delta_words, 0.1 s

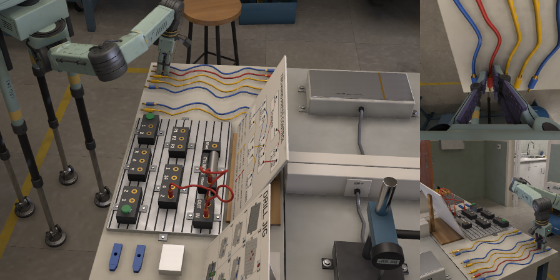R -191 1178 1661, -18 98 -3, -9 -5 -99, 12. Base. Camera 1199, -1 68 73, 100 2 0

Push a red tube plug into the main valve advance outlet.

R up 13 near 1 tipaway 0 close 12 B500500500
